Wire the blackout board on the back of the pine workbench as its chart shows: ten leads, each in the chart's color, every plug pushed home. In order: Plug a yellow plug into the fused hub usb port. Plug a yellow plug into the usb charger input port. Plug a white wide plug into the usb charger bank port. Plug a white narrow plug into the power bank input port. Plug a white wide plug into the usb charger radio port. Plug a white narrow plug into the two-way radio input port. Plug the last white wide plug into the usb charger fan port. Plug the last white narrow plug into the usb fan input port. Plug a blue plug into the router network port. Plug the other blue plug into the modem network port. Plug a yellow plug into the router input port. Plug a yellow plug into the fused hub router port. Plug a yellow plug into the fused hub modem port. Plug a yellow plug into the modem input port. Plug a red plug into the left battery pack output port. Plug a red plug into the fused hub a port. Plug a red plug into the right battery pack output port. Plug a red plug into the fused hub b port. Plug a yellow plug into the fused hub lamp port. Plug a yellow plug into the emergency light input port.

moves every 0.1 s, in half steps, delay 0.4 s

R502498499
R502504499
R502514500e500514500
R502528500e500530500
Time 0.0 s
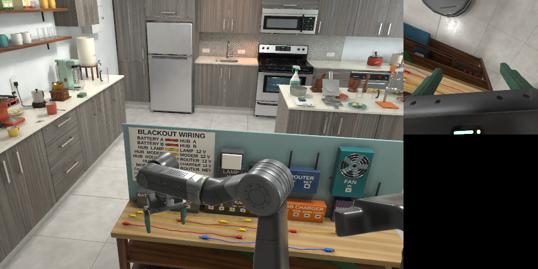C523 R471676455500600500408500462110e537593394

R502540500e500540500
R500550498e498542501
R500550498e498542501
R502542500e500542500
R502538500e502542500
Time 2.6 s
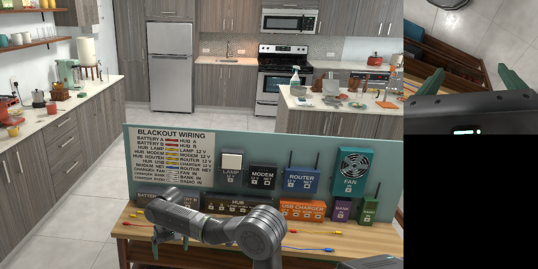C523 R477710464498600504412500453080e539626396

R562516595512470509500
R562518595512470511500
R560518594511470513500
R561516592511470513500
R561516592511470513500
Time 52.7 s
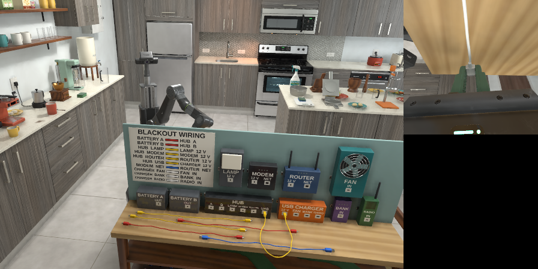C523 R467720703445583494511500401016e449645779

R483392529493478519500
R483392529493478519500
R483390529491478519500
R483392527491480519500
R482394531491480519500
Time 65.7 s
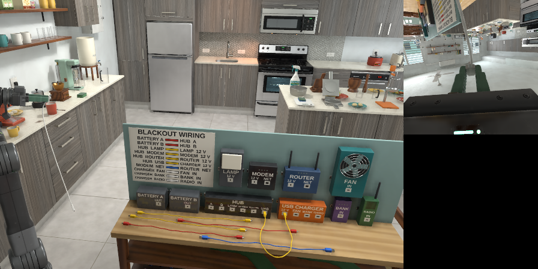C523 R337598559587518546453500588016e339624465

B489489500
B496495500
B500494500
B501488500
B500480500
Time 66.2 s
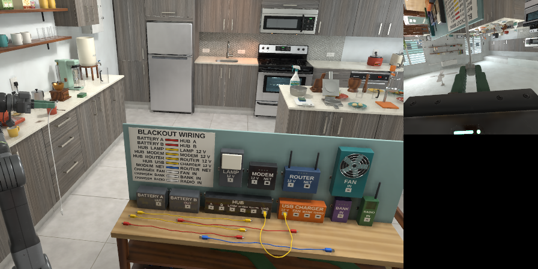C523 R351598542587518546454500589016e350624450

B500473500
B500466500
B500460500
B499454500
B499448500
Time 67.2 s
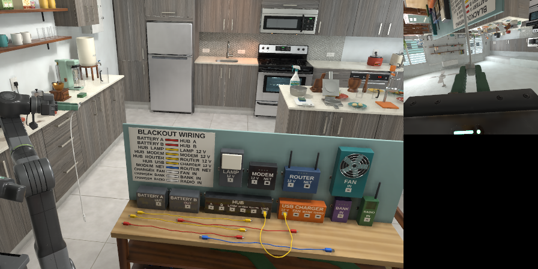C523 R381598538587518546454500589016e383624446

B500428500
B499427500
B499427500
B500428500
B500429499
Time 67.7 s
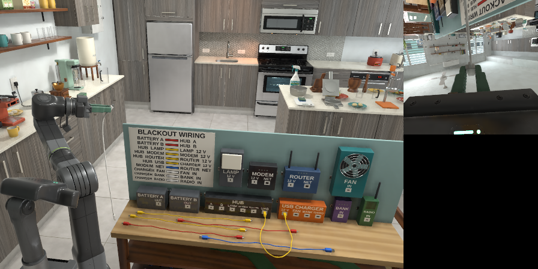C523 R412598535587518546454500589016e412624443

B500431500
B500433500
B500437500
B500441500
B500446500
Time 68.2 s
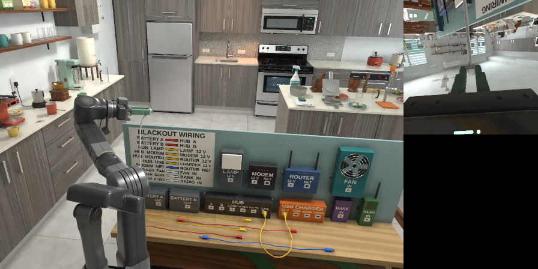C523 R455598530587518545454500589016e458624437

B499452500
B499458500
B500464500
B500470500
B500477500
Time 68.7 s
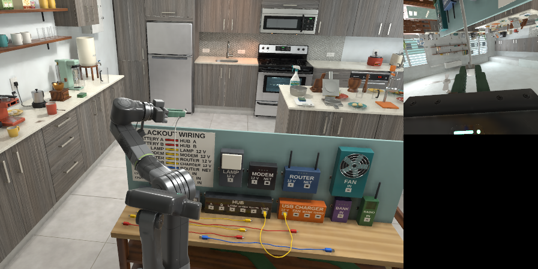C523 R487598526587518546454500589016e488624434

B500484500
B500492500
hold
hold
hold
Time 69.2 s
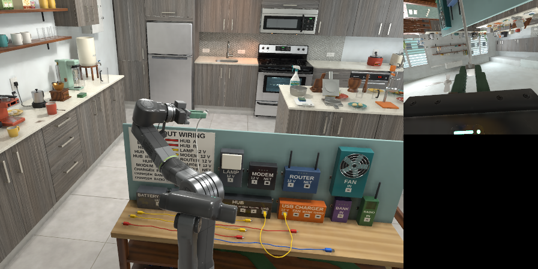C523 R503598524587518546454500589016e502624432

hold
hold
hold
R503502503500502500500
R505504509500504500500
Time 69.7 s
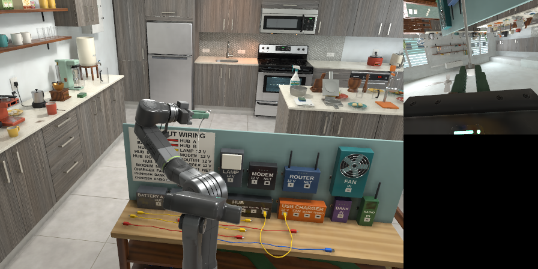C523 R504598524587518546454500589016e504624432

R505508519500506500500
R507510525500510500500
R509512531500512500500
R509512533500512500500
R511514532502512499500
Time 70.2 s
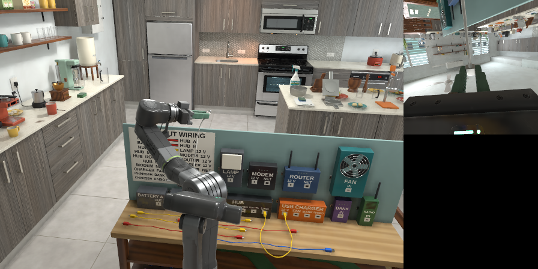C523 R505599525588518544455500590016e502624434

R511514530502512499500
R509514531499512498500
R509512531500512500500
R510512528500510500500
R513512523500510500500
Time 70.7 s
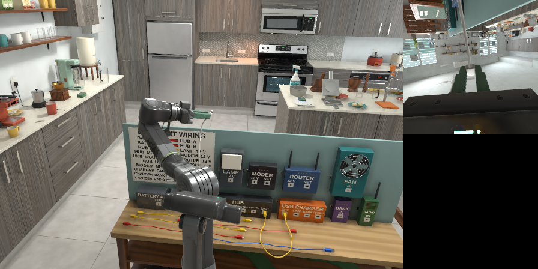C523 R507602533592518535464500593016e497624441

R517510516
R521510509500504500500
R525508499
R526508497
R527506494
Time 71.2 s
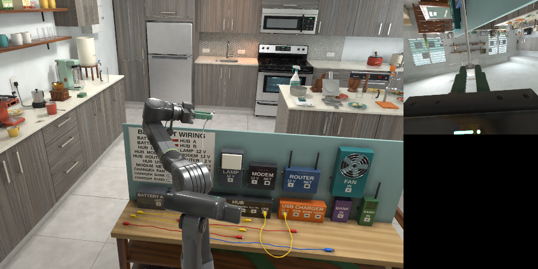C523 R510606542595517524475500597016e493626452

R529506494
R527506494
R528508496
R528508496
R529506494
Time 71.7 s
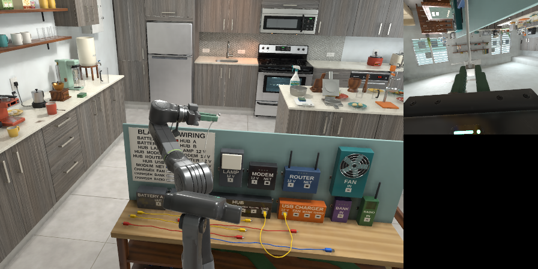C523 R516608542596517523476500597016e495625450

R542506494
R556506492
R578506488
R594508488
R606510486
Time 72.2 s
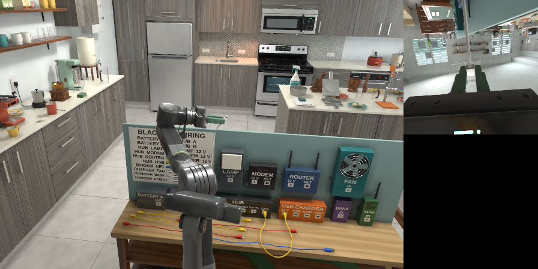C523 R524610541596517523476500597016e498625445

R606514486501500502500
R604526485500498506500
R599540484498496509500
R597550483497496511500
R596556485496496514500
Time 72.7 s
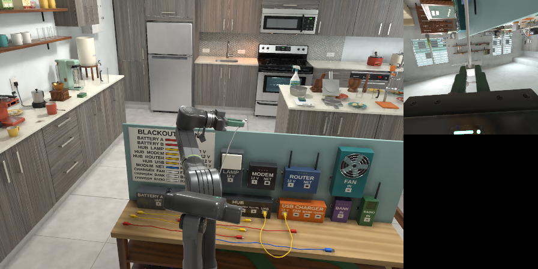C523 R548613538596518523476500597016e503624437

R594558486496496514500
R593558484496496514500
R593558484496496514500
R594558486496496514500
R594558486496496516500
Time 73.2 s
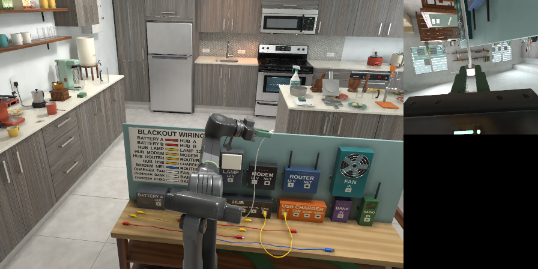C523 R574625535593527525474500596016e503624432

R594558486496496516500
R592558486496496514500
R592558486495496512500
R594558486496496514500
R594558486496496514500
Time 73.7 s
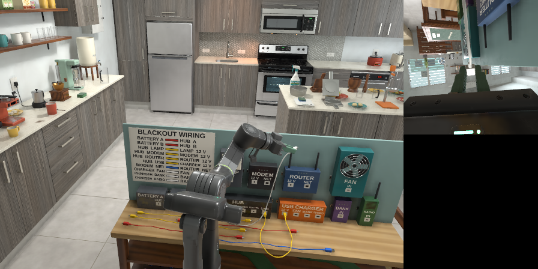C523 R600640531587541527470500595016e506624436

R588560487496494514500
R580562488496490514500
R557572494494480514500
R532584501492470515500
R506592507490460515500
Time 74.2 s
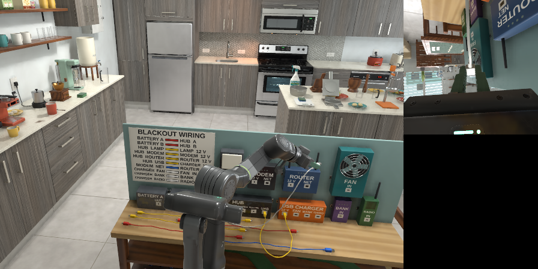C523 R623655528581551529467500594016e512625445

R490600509488452518500
R482604511488448516500
R480604512487448514500
R482602509485448515500
R481602507483448513500
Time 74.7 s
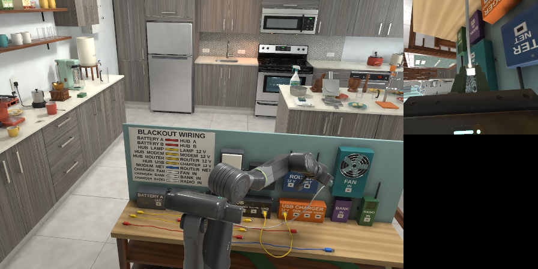C523 R635679527563565543443500582016e524627451

R481604507482448509500
R481602505481448507500
R485600506481452507500
R488592510483460505500
R491578519488472503500
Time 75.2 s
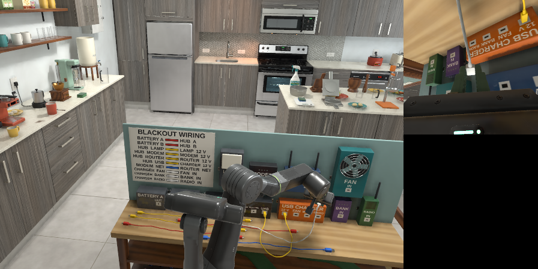C523 R631707530529578555412500547016e537632457

R495558526494484502500
R498536523498492499500
R501516516
R500502506
hold
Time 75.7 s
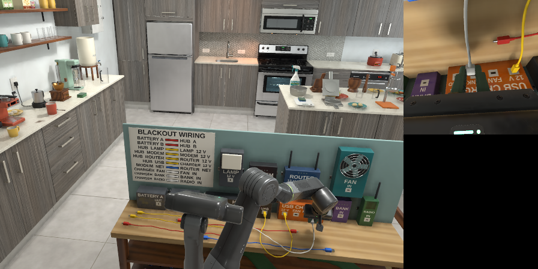C523 R629732534506586550401499513016e550641467

hold
hold
hold
hold
R496496499
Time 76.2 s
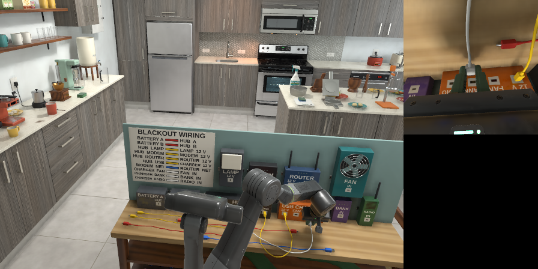C523 R629735537506587550401500511016e551642469

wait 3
R500498515498500501500
R501498531496500501500
R502500535
R501498527
R500498521
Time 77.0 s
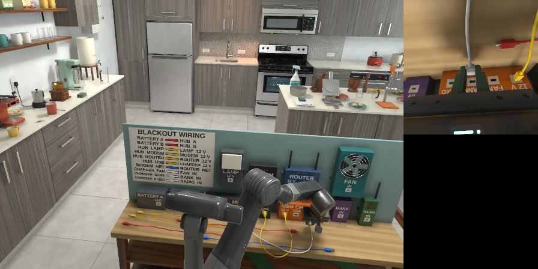C523 R629735537506587550401500511016e551642469

R499498519
R501498516
R500498515
R500498515
R501500516
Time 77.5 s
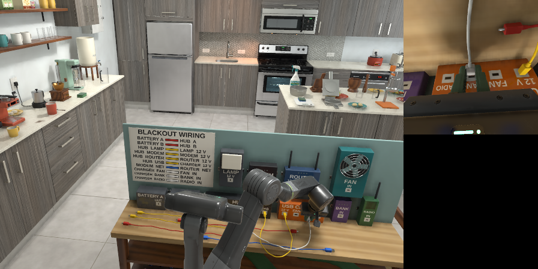C523 R629735546505588548401500511016e553645474

R501500516
hold
hold
hold
R499500504
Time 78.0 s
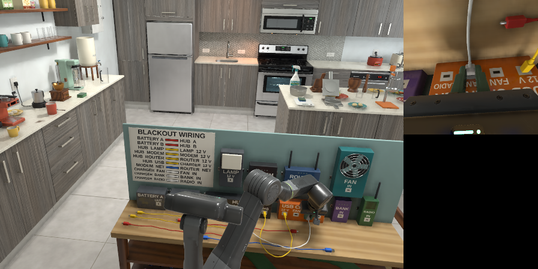C523 R630735548505588547401499511016e553647476

R498500501502500499513
hold
hold
hold
hold
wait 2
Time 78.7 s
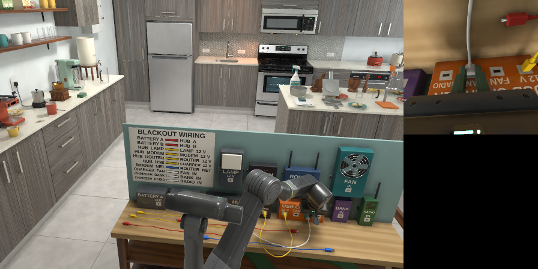C523 R630735548505588548401500511016e553646476

hold
R498486492500500500494
R496474487
R488460479500498500500
R476454474500492500500
R450458477500482500500
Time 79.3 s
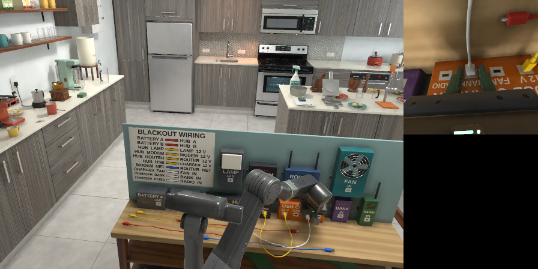C523 R630736548505588548401500511029e553646476

R423474487500472500500
R401488497502464499500
R392496500502460499500
R386498501500458500500
R386498501500456500500
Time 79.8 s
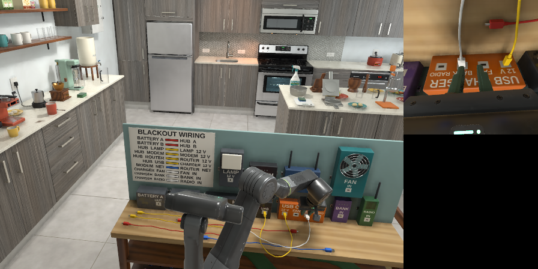C523 R622726543500588548400500502023e548641470

R386498501500456500500
R386500501501458502500
R385500499501458502500
R387500499500456500500
R387500499500456500500
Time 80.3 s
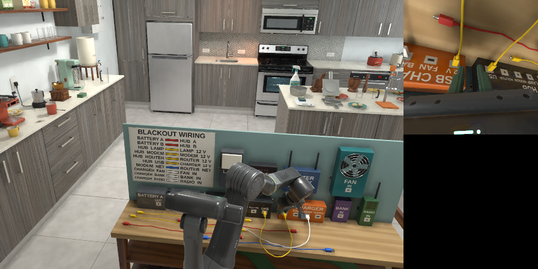C523 R590725543481587545408501461023e534634465

R390500500501458502500
R398508498501460502500
R406518498501462502500
R420526498501466502500
R437530497501472502500
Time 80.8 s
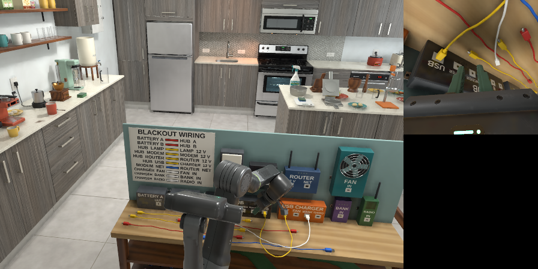C523 R560726544465587535430500428023e524630463

R456526498500480500500
R472518498500486500500
R485508498
hold
hold
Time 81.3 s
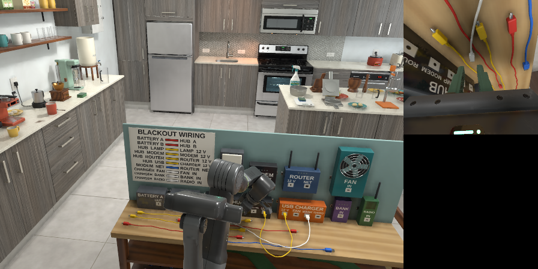C523 R542732543456587524452500412023e521630465

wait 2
R495512504500504500500
R490526507500508500500
R488538510500510500500
R490540509502510499500
R495532504
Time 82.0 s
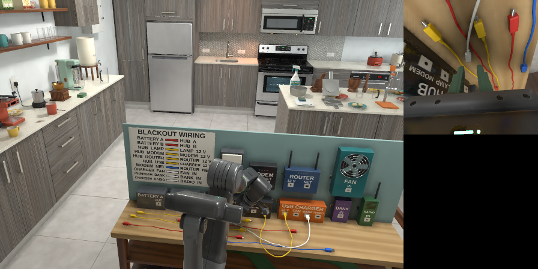C523 R539735544455587523455500411023e520631467

R498518499
R499508498
hold
R499502498500500500477
hold
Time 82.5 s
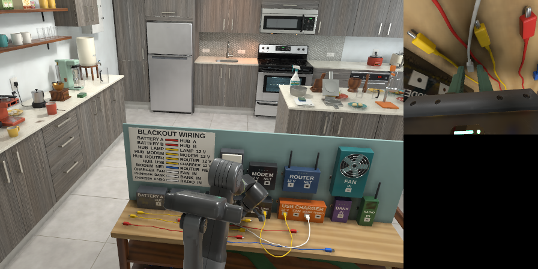C523 R537743545457586526450501414023e521632471

hold
hold
hold
hold
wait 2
R499492498
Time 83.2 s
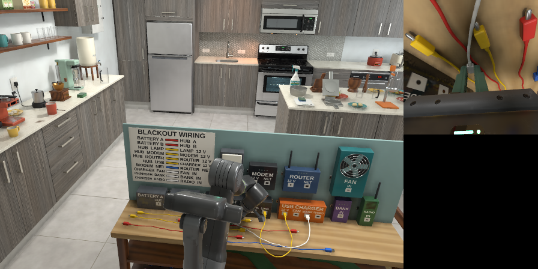C523 R537743545457586526450500414012e521633471

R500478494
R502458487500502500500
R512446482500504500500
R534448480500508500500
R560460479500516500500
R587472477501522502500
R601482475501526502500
